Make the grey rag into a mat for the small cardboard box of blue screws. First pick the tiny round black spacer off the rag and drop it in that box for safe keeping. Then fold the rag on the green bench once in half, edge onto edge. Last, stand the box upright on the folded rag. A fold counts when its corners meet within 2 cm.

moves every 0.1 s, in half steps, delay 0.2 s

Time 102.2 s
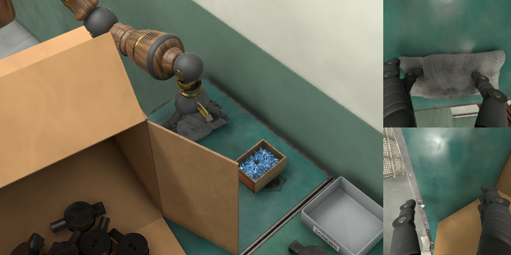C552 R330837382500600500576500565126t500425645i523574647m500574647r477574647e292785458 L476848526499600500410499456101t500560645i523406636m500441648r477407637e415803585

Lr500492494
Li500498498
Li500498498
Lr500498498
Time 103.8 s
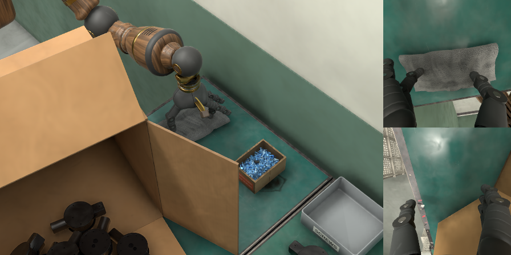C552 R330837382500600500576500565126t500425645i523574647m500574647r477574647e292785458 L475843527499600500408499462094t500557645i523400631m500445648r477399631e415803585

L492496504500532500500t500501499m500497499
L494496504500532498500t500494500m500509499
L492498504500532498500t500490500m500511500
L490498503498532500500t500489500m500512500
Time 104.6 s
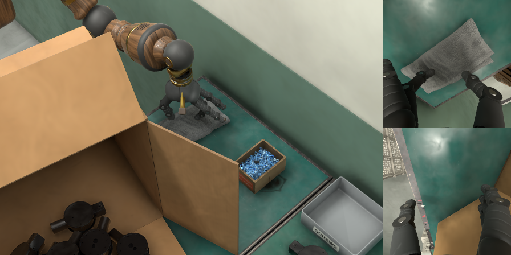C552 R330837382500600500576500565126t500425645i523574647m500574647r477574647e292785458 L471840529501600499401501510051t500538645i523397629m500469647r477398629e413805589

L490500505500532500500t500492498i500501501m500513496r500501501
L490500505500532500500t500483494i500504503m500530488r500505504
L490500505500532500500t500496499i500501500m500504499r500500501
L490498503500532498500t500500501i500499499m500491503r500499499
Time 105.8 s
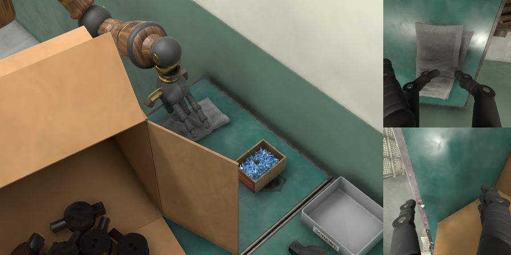C552 R330837382500600500576500565126t500425645i523574647m500574647r477574647e292785458 L464840532502600497434504575029t500524645i523398629m500478646r477398629e409809594

L496498502500514500500
hold
hold
hold
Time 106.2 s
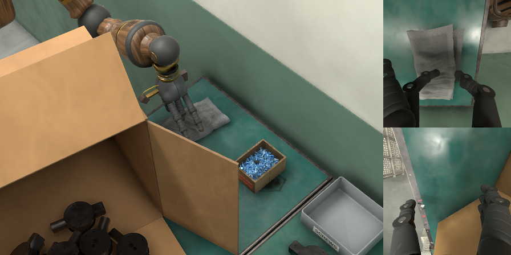C552 R330837382500600500576500565126t500425645i523574647m500574647r477574647e292785458 L463840532502600497446504584029t500524645i523398629m500478646r477398629e408809595

hold
hold
hold
hold
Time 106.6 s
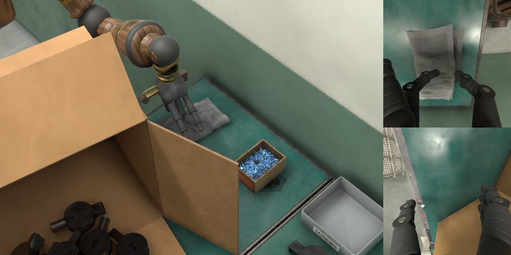C552 R330837382500600500576500565126t500425645i523574647m500574647r477574647e292785458 L463840532502600497446504584029t500524645i523398629m500478646r477398629e408809595

hold
hold
hold
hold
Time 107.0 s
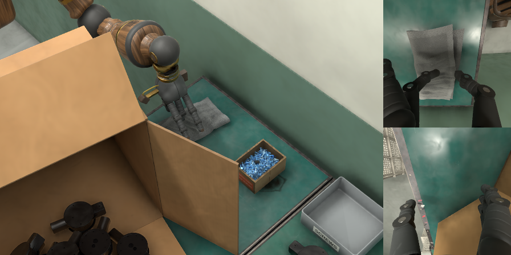C552 R330837382500600500576500565126t500425645i523574647m500574647r477574647e292785458 L463840532502600497446504584029t500524645i523398629m500478646r477398629e408809595

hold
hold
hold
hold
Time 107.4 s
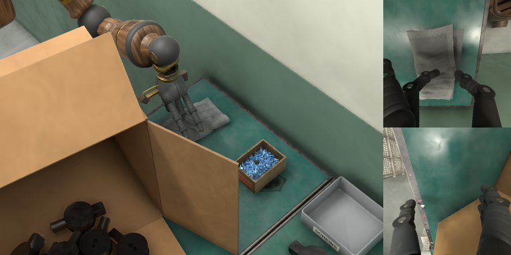C552 R330837382500600500576500565126t500425645i523574647m500574647r477574647e292785458 L463840532502600497446504584029t500524645i523398629m500478646r477398629e408809595

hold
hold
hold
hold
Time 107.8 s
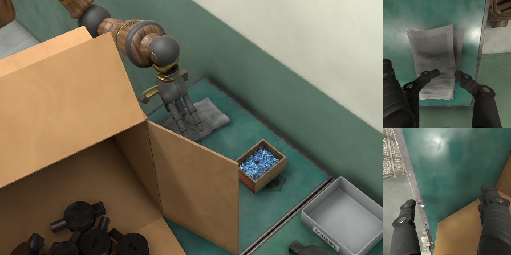C552 R330837382500600500576500565126t500425645i523574647m500574647r477574647e292785458 L463840532502600497446504584029t500524645i523398629m500478646r477398629e408809595

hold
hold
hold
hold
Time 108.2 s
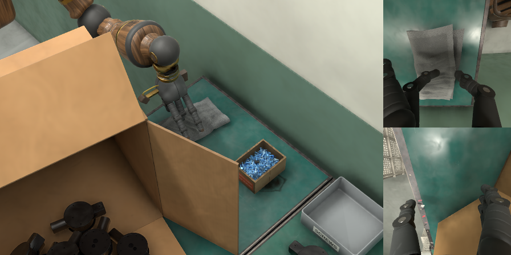C552 R330837382500600500576500565126t500425645i523574647m500574647r477574647e292785458 L463840532502600497446504584029t500524645i523398629m500478646r477398629e408809595

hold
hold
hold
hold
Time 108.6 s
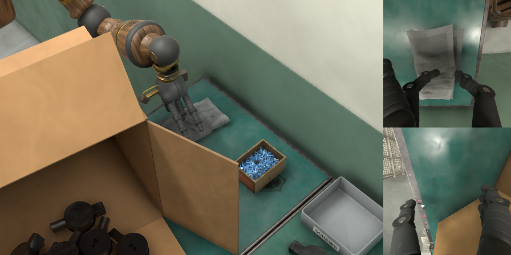C552 R330837382500600500576500565126t500425645i523574647m500574647r477574647e292785458 L463840532502600497446504584029t500524645i523398629m500478646r477398629e408809595

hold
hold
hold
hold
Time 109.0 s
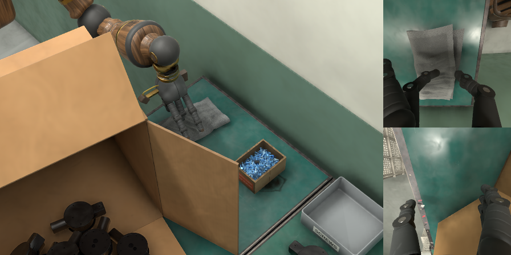C552 R330837382500600500576500565126t500425645i523574647m500574647r477574647e292785458 L463840532502600497446504584029t500524645i523398629m500478646r477398629e408809595

L488502493498498502500m500501500
L475504485496498504500m500500501
L462506472492498506500
L454508465488496507500
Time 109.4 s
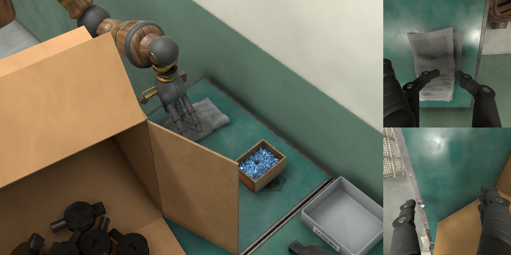C552 R330837382500600500576500565126t500425645i523574647m500574647r477574647e292785458 L461840531501600496445504583029t500524645i523398629m500478646r477398629e408810595

L458510469490496507500
L467514478492496508500
L481520487
L492524494
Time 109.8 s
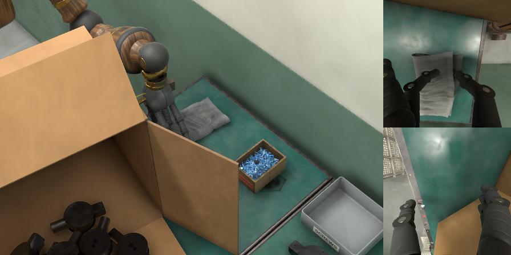C552 R330837382500600500576500565126t500425645i523574647m500574647r477574647e292785458 L452843524496599489443507582029t500524645i523398629m500477647r477398629e402812593

L498524500
L500520500t500497500m500503499
L502512498t500496499i500501501m500509497r500501501
L504504496t500498501i500500499m500504500r500499500
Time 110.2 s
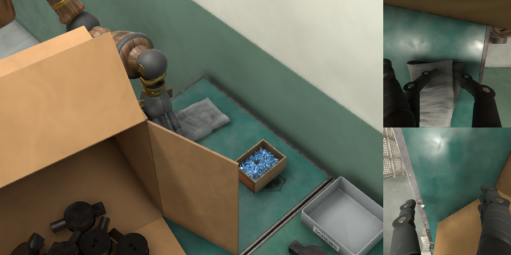C552 R330837382500600500576500565126t500425645i523574647m500574647r477574647e292785458 L450847523495599487442507581029t500524645i523398629m500477647r477398629e399813593

L504500496498500500500t500496500m500504500
L504500494498500498500i500499499m500502501
L504500494498500498500t500495500m500504500
L504500494496500498500t500496500
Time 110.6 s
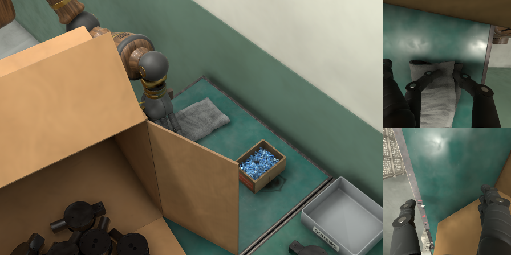C552 R330837382500600500576500565126t500425645i523574647m500574647r477574647e292785458 L451849522495599487442508581021t500522645i523399630m500483646r477397629e399813592

L504500494496500498500t500496500m500504500
L504500496496500498500t500496500m500503501
Lt500496500
Lt500496500
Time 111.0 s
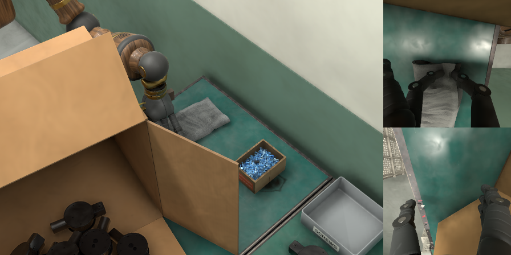C552 R330837382500600500576500565126t500425645i523574647m500574647r477574647e292785458 L452849521496599485442510581012t500517645i523397629m500487646r477399630e399813592

Lt500491497i500503502m500514494r500500499
Lt500481491i500506505m500529484r500503502
Lt500474485i500506505m500539473r500506505
L498496500i500506505m500536475r500506505
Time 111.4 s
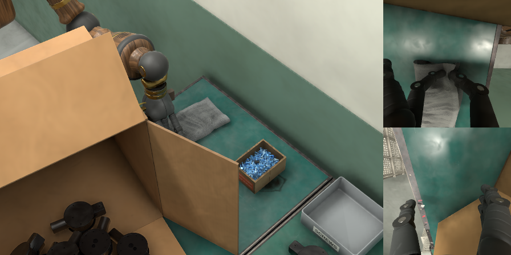C552 R330837382500600500576500565126t500425645i523574647m500574647r477574647e292785458 L452848521497599483442512581003t500513644i523399630m500492646r477400632e399813592

L498490502i500506505r500505503
L498484504i500507505r500504502
L498484506i500507504r500503502
L498488504i500507504r500507504
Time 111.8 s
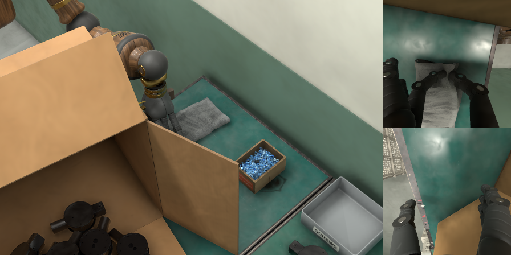C552 R330837382500600500576500565126t500425645i523574647m500574647r477574647e292785458 L452847521497599484442512581001t500512644i523406636m500493645r477409638e399813593

Li500507504
Li500507504r500505503
L500498500i500507504r500504502
Li500507503r500504502
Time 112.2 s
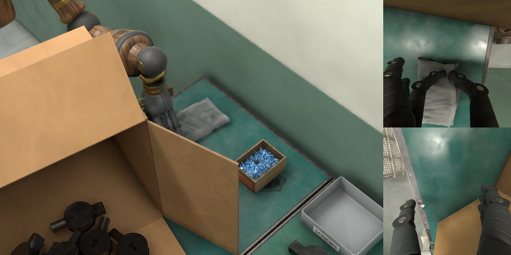C552 R330837382500600500576500565126t500425645i523574647m500574647r477574647e292785458 L452845522497599483442512581001t500512644i523414641m500493645r477415642e400813593

Lr500503501
Lr500503501
Li500501501r500503501
hold
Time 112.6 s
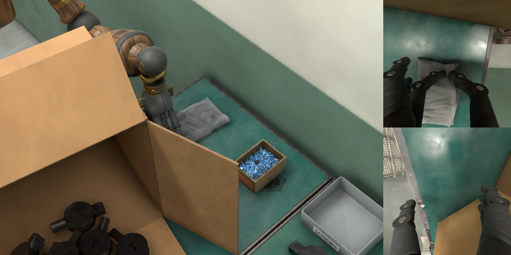C552 R330837382500600500576500565126t500425645i523574647m500574647r477574647e292785458 L452845522497599484442512581001t500512644i523422645m500493645r477419644e400813593

hold
hold
hold
hold
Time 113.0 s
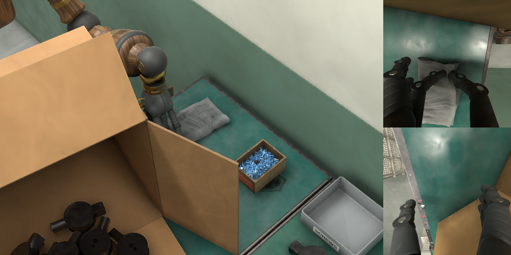C552 R330837382500600500576500565126t500425645i523574647m500574647r477574647e292785458 L452845521497599484442512581001t500512644i523422645m500493645r477422645e400813593

hold
hold
hold
hold
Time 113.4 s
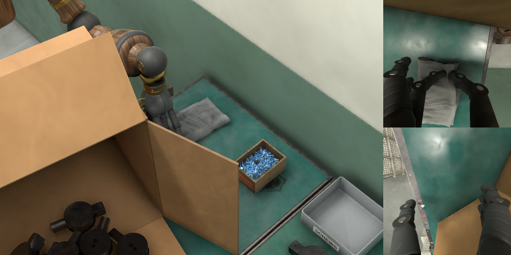C552 R330837382500600500576500565126t500425645i523574647m500574647r477574647e292785458 L452845521497599484442512581001t500512644i523422645m500493645r477422645e400813593

hold
hold
L498506502492502496500
L496512504485502489500
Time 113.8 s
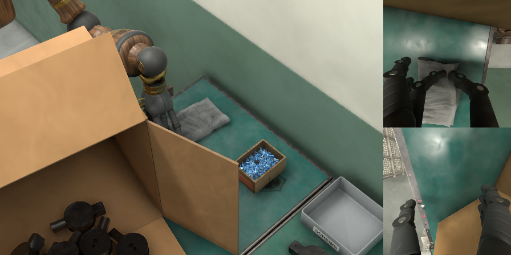C552 R330837382500600500576500565126t500425645i523574647m500574647r477574647e292785458 L452845521497599484442512581001t500512644i523422645m500493645r477422645e400813593

L496514506483500487500
L496512506485500489500t500476487
L496506504488500493500t500482491i500493497m500527483r500494497
L498500502492500496500t500495498i500486492m500508496r500486492
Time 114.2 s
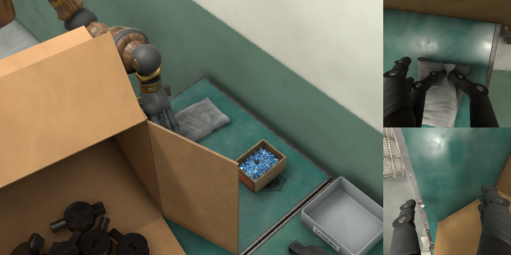C552 R330836382500600500576500565126t500425645i523574647m500574647r477574647e292785458 L451848522504596474444524579001t500511643i523422645m500493645r477422645e397815600

L498498502t500505501i500477485m500493501r500479487
L498498504t500506501i500482488m500491501r500484490
L496498506t500509501i500488490m500489501r500488491
L496498506t500506501
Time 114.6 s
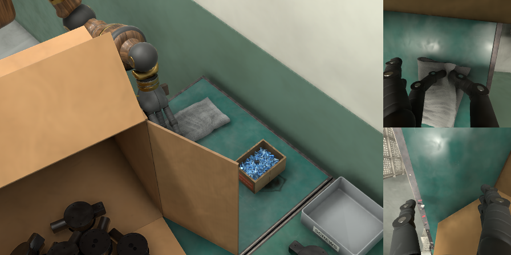C552 R330837382500600500576500565126t500425645i523574647m500574647r477574647e292785458 L451848522507595469445530578005t500513644i523405636m500490646r477406636e395816604

L496498506t500506501i500497497
L496498506t500505501m500497500r500498498
L496498508t500505501i500496496m500499500
L496500508t500505501i500496496r500497497
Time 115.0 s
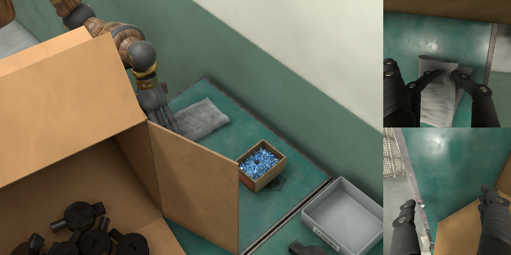C552 R330837382500600500576500565126t500425645i523574647m500574647r477574647e292785458 L450848524507595469445529578021t500519645i523401632m500481647r477399631e395816606

L496500508
L496500508
L496500506t500503500
hold
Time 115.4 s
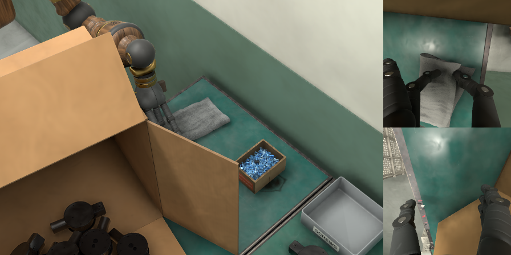C552 R330837382500600500576500565126t500425645i523574647m500574647r477574647e292785458 L449847525507595469445529578024t500522645i523401632m500480647r477399631e394816608

hold
hold
L500500498506498504500t500501501
L500502496514498509500
L502504496521498513500
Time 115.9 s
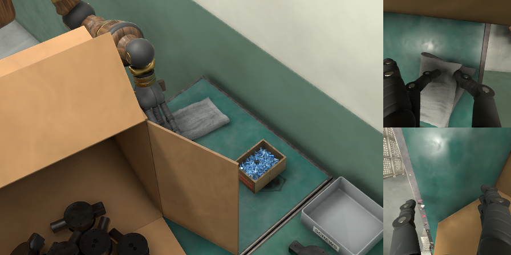C552 R330837382500600500576500565126t500425645i523574647m500574647r477574647e292785458 L449847526507595469445529578025t500523645i523401632m500480647r477399631e394817608

L502504496525498517500t500500501
L500502496523500515500
L500502498519500513500
L502500496512500509500t500500499
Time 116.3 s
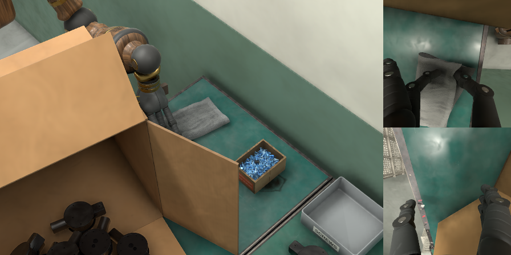C552 R330837382500600500576500565126t500425645i523574647m500574647r477574647e292785458 L449848525497599483442512580025t500523645i523401632m500480647r477399631e397815598

L506500492
L509500488t500499499
L511500485t500499500
L511500485498498500500m500498500
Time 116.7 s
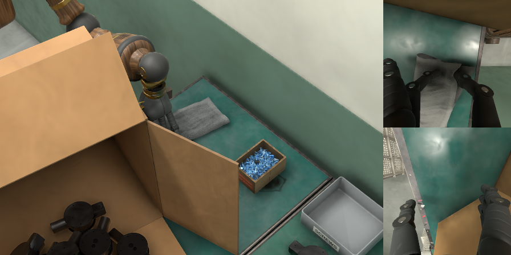C552 R330837382500600500576500565126t500425645i523574647m500574647r477574647e292785458 L449848524491599493441501581024t500523645i523401632m500481646r477399631e400813590

L509500486t500497500i500497497m500501500r500498498
L507500490t500494498i500498498m500510497r500499499
L504498494498500498500t500486495i500501500m500521492r500502501
L504500496t500478490i500503502m500532484r500504503
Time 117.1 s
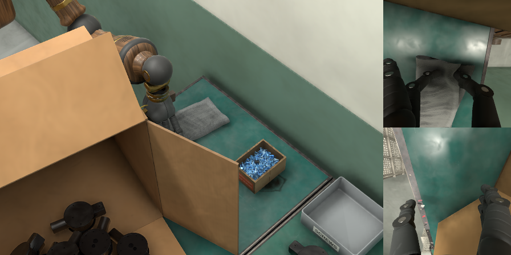C552 R330837382500600500576500565126t500425645i523574647m500574647r477574647e292785458 L452849521491599492441501580023t500522645i523401632m500481646r477400631e401812588

L504500496t500478490i500505504m500529484r500506504
Lt500485494i500504503m500520490r500505503
Lt500488496i500503502m500515494r500503502
Lt500492497m500511496
